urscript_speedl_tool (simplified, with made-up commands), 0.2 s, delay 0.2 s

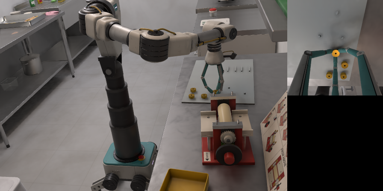R 244 702 1310, 0 100 0, -67 0 -74, 21, tips 0 -16 199, 16 9 200, -14 9 199. Base. Camera 727, -6 46 89, 99 13 0

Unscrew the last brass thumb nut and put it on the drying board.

speedl(in_tool([0.000, 0.000, 0.000, 0.00, 0.00, 0.00]), a=5)
rq_move(216)
set_thumb([0.000, -0.011, 0.001])
set_index([0.011, 0.006, 0.001])
set_middle([-0.007, 0.005, 0.001])
set_base([0.000, 0.000, 0.00])
